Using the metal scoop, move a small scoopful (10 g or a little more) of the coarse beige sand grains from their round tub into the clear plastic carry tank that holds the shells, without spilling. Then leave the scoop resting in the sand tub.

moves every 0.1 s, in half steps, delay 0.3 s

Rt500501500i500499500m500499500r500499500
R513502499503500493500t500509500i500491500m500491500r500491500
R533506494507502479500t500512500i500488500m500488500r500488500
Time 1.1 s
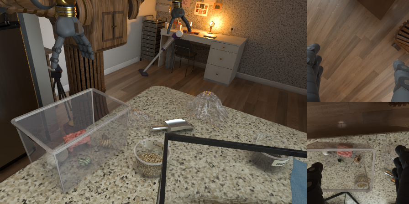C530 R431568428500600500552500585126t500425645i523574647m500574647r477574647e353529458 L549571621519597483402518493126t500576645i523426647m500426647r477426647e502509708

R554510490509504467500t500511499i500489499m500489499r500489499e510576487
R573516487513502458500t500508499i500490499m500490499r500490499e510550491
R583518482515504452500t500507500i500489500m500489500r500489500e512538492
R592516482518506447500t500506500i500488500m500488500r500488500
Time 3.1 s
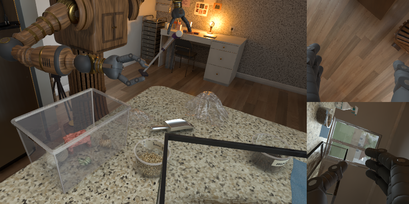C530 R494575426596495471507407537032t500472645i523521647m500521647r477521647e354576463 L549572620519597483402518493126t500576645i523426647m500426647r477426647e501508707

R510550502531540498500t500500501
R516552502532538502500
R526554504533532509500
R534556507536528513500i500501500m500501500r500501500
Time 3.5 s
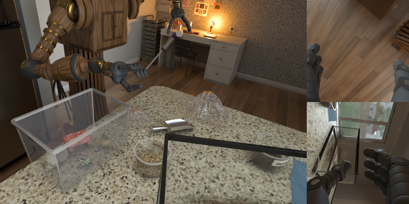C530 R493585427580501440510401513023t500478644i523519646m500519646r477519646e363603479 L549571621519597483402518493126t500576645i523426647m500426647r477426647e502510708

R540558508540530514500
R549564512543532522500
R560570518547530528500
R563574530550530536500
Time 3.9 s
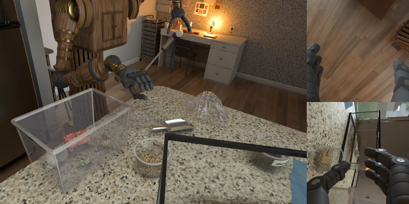C530 R499598427563523426516403483026t500477645i523521647m500521647r477521647e388622498 L549571620519597483402518493126t500576645i523426647m500426647r477426647e502509708

R562574545552530541500
R550564551547528539500
R534552549536522534500
R516538541526514526500
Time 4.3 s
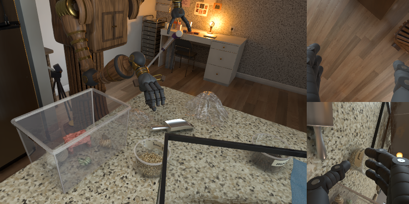C530 R512615433535561430529421446026t500477645i523521647m500521647r477521647e423623511 L549571620519597483402518493126t500576645i523426647m500426647r477426647e502509708

R506526528517508516500
R502516512510504508500 L498498499
R503506499503502503500 L502500496
L503500497
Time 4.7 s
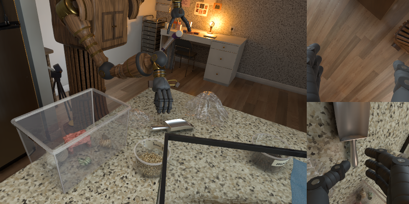C530 R518626444509582444536445425026t500477645i523521647m500521647r477521647e444613516 L549571621519597482402518493126t500576645i523426647m500426647r477426647e501509708

R500498500
hold
R497498501
hold
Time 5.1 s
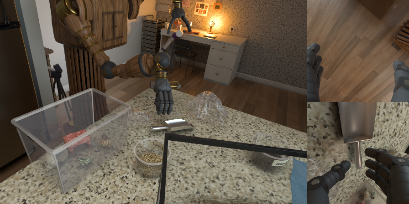C530 R518628444506584446536448423026t500477645i523521647m500521647r477521647e446612515 L550571620518597483402518493126t500576645i523426647m500426647r477426647e501507707

R497500501
hold
hold
R499516487
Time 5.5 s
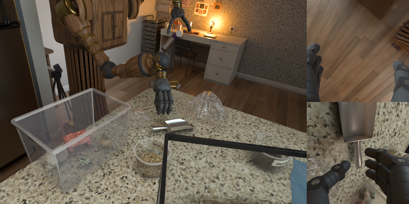C530 R518627444506584446536448423026t500477645i523521647m500521647r477521647e446612515 L549571621519597483402518493126t500576645i523426647m500426647r477426647e502509708

R500534474500498500500
R500544468
R501544466503498499500
R501538472
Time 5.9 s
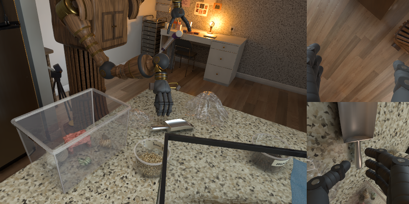C530 R518630442506584446536447423026t500477645i523521647m500521647r477521647e445612515 L549571621519597483402518493126t500576645i523426647m500426647r477426647e502509708

R499528480
R501518487
R501510492
hold
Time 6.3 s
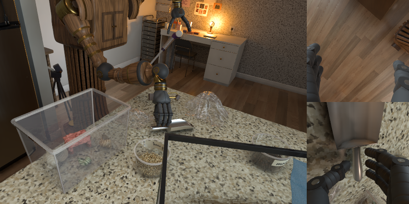C530 R518639436507585447537449423026t500477645i523521647m500521647r477521647e443612509 L549571620519597483402518493126t500576645i523426647m500426647r477426647e502509708

hold
R500500500
hold
Rt500505500i500496500m500496500r500496500
Ri500495500m500495500r500495500
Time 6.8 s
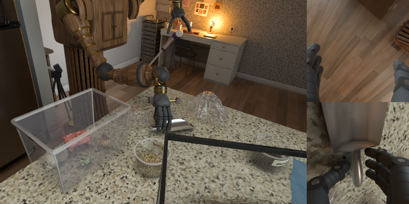C530 R518641434507585447537448423026t500477645i523521647m500521647r477521647e443612508 L549571621519597483402518493126t500576645i523426647m500426647r477426647e502509708

Rt500505500i500495500m500495500r500495500
Rt500505500i500495500m500495500r500495500
Rt500501500i500495500m500495500r500499500
Ri500499500m500498500
Rt500512495i500495498m500495498r500494498
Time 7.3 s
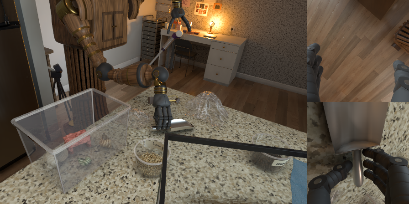C530 R518641434507585447537448423017t500481645i523516647m500516647r477517647e443612508 L549571621519597483402518493126t500576645i523426647m500426647r477426647e502509708

Rt500524488i500489495m500490495r500487495
Rt500532482i500484493m500485493r500483493
Rt500529484m500484493r500483493
Ri500484493r500482493
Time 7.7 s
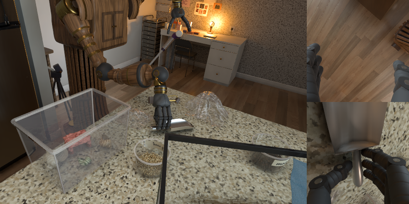C530 R518641434507585447537448423014t500483645i523515647m500515647r477516647e443612508 L549571621519597483402518493126t500576645i523426647m500426647r477426647e502509708

Rt500527486
hold
hold
hold
R500498500
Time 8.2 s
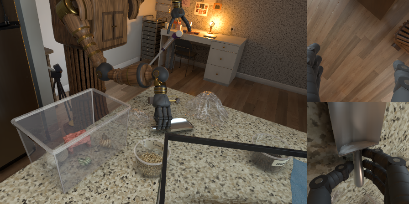C530 R519641434507585447537448423012t500485644i523514646m500515646r477516647e443612508 L549571621519597483402518493126t500576645i523426647m500426647r477426647e502509708

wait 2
R500484500
R500466500497498501500
R502448496497498503500
R499434491494498504500
R498422478485494511500
R498418462472490521500
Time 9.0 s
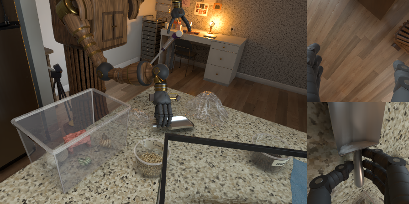C530 R519637434507584446538448424012t500485644i523514646m500515646r477516647e443611508 L549571620519597483402518493126t500576645i523426647m500426647r477426647e502509708

R496416451464486530500
R496416446461484538500
R494418446458484539500
R492420445457484541500
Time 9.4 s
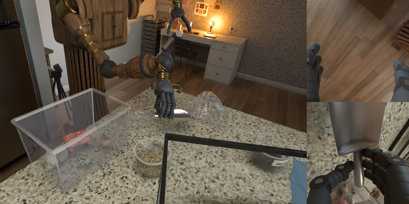C530 R518620427501575434549442435012t500485644i523514646m500515646r477516647e448607507 L549571621519597483402518493126t500576645i523426647m500426647r477426647e502509708

R492416445458486543500 L497498501
R498414447460486544500t500526487i500483493m500483493r500481492 L499500502
R504414450460488544500
R502416449460490544500
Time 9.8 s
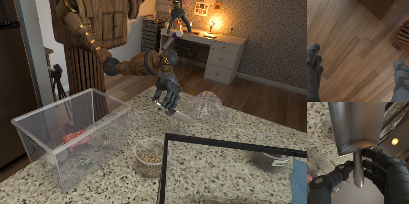C530 R517601414491550414573445460012t500485644i523514646m500515646r477516647e452603506 L549571620519597482402518493126t500576645i523426647m500426647r477426647e502509708

R499426445462490545500
R491446442463490548500
R486474440466492551500
R480500440470494552500
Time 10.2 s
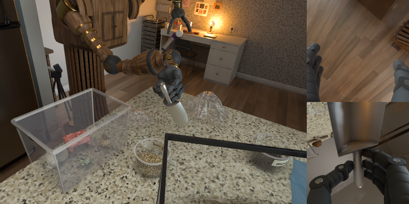C530 R517582402487518402592465482012t500485644i523514646m500514646r477516647e455599502 L550571621519597483402518493126t500576645i523426647m500426647r477426647e502510708

R478518448475494546500
R478528459480494537500
R481526473487496527500
R486520481492498518500
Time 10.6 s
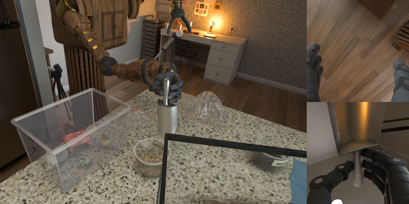C530 R514577389492490401600500492012t500485644i523514646m500514646r477516647e450599495 L549571620519597483402518493126t500576645i523426647m500426647r477426647e502509708

R492512492496498509500 L499498502
L497498503
R497494501 L497498503
R500496500500500500500 L501500498
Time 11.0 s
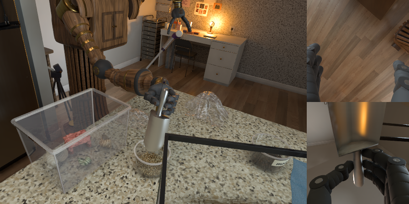C530 R511583383497480402598518494012t500485644i523514646m500514646r477516647e444601491 L549571620518597483402518493126t500576645i523426647m500426647r477426647e502509708

R501500498
hold
L500498500
hold
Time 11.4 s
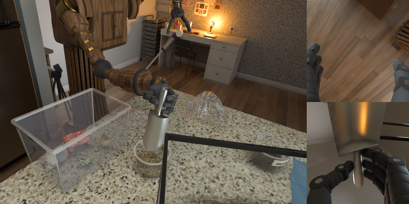C530 R511582383498479402598518494012t500485644i523514646m500514646r477516647e443602491 L549571621519597483402518493126t500576645i523426647m500426647r477426647e501508708

hold
R498496506
R500496506 L497498503
Rt500525487i500483492m500483492r500481491
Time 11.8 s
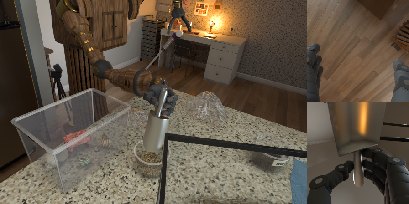C530 R511582383498479402598518494012t500485644i523514646m500514646r477516647e443602491 L550571620518597483402518493126t500576645i523426647m500426647r477426647e501507707

hold
hold
R505520504497500503500
R508540508491500507500
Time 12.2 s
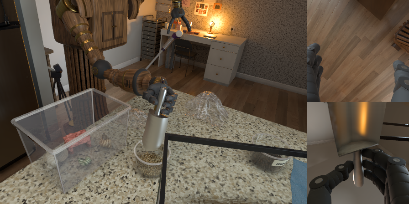C530 R510582384498479402598518494012t500485644i523514646m500514646r477516647e443602491 L549571620519597482402518493126t500576645i523426647m500426647r477426647e502509708

R509552510490498509500
R509556510490496509500
R507554509491496507500
R504546510491498505500
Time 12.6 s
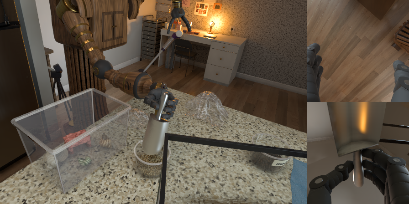C530 R512588385499475403597521493012t500485644i523514646m500514646r477515646e444602492 L549571620519597483402518493126t500576645i523426647m500426647r477426647e502509708

R506538511494500504500
R508532512496498505500
R510522513
R509516515500500500500
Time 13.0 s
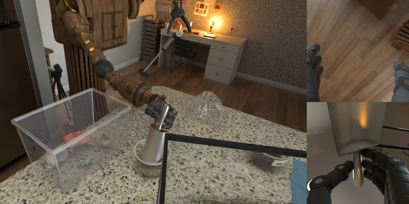C530 R514599387502469405596526494012t500485644i523514646m500514646r477515646e445602493 L549571620519597483402518493126t500576645i523426647m500426647r477426647e502509708

R506506511507502494500t500525488
R501502503515502489500
R494498493518502488500
R488494486521502487500
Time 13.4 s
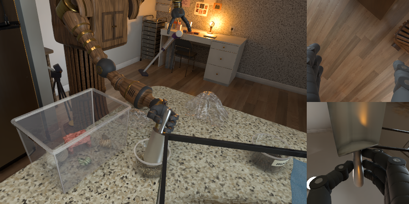C530 R516604390503468405596526494012t500485644i523514646m500514646r477515646e447601494 L549571620519597483402518493126t500576645i523426647m500426647r477426647e502508708

R483490482521502485500
R483492478519502486500 L498498499
R483496473519502486500 L502500496
R482496471521500485500
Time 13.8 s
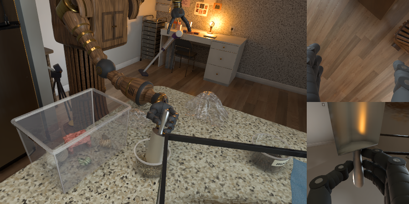C530 R514604388499482402598517496012t500485644i523514646m500514646r477515646e446602495 L549571621519597482402518493126t500576645i523426647m500426647r477426647e501509708

R477496471522500483500
R474496470525502480500
R472498469528502479500
R473500467529502477500
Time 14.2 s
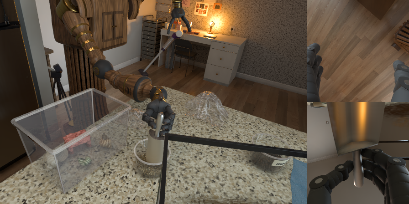C530 R511603382497497400600507497012t500485644i523514646m500514646r477515646e444602492 L549571620518597483402518493126t500576645i523426647m500426647r477426647e501507707

R471504466530506475500
R467504465530508474500
R465506468531508472500
R463510470532510470500
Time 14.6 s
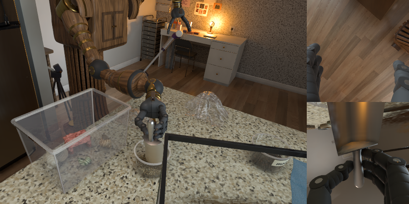C530 R504603375496518402599491495012t500485644i523514646m500514646r477515646e440601487 L549571621519597482402518493126t500576645i523426647m500426647r477426647e502509708

R462510467535508469500
R463512463537504468500
R467514465537502468500
R469514465538500466500
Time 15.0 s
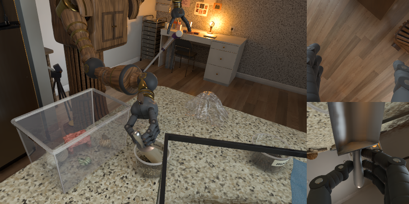C530 R497606368496542409595473483012t500485644i523514646m500514646r477515646e437596479 L549571621519597483402518493126t500576645i523426647m500426647r477426647e502509708

R470516468540500467500 L499498502
R473514471540500467500
R476508479539504464500 L501500503
R475498483538506466500 L499500502
